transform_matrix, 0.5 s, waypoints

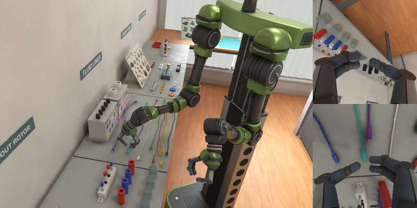R 544 -138 896, 7 9 -99, -84 54 -1, 17, tips 0 -18 130, 12 17 130, -12 16 131. L 398 338 1088, 47 -6 -88, -16 97 -15, 17, tips 0 18 129, 12 -16 130, -12 -16 130. Base. Camera 865 930 1895, -35 -77 -53, -93 37 7
right matrix: -0.531 -0.844 0.073 0.544 -0.840 0.535 0.090 -0.138 -0.115 -0.013 -0.993 0.896; gripper: 0.017; thumb: 0.000 -0.018 0.130; index: 0.012 0.017 0.130; middle: -0.012 0.016 0.131
left matrix: -0.868 -0.164 0.469 0.398 -0.216 0.975 -0.059 0.338 -0.448 -0.153 -0.881 1.088; gripper: 0.017; thumb: 0.000 0.018 0.129; index: 0.012 -0.016 0.130; middle: -0.012 -0.016 0.130
base: 0.000 0.000 0.000

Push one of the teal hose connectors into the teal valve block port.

right matrix: -0.522 -0.849 0.078 0.543 -0.844 0.528 0.094 -0.144 -0.121 -0.017 -0.993 0.857; thumb: 0.000 -0.017 0.129
left matrix: -0.867 -0.164 0.470 0.398 -0.216 0.975 -0.059 0.338 -0.448 -0.153 -0.881 1.088; gripper: 0.018; index: 0.012 -0.017 0.130; middle: -0.012 -0.017 0.130
